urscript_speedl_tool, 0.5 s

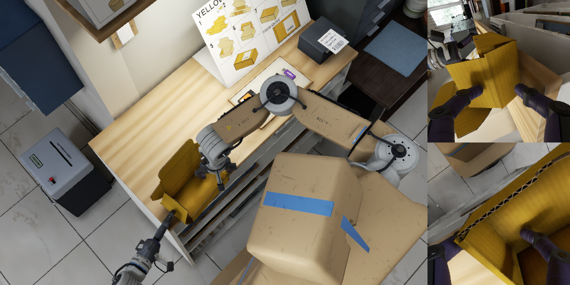R -80 1330 485, -5 100 8, -98 -3 -18, 60, tips 0 -39 146, 0 38 146. L -214 1295 336, 44 24 87, -31 94 -11, 44, tips 0 30 146, 0 -30 147. Base. Camera 1347, -6 91 41, 100 6 0

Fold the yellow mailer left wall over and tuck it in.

speedl(in_tool([0.000, 0.001, 0.000, 0.00, 0.00, 0.00]), a=5) # right
rq_move(84) # right
set_thumb([0.000, 0.000, 0.000]) # right
set_index([0.000, 0.000, 0.000]) # right
speedl(in_tool([0.003, -0.053, 0.063, -0.58, 0.26, -0.10]), a=5) # left
rq_move(166) # left
set_thumb([0.000, 0.000, 0.000]) # left
set_index([0.000, 0.000, 0.000]) # left
set_base([0.000, 0.000, 0.000])
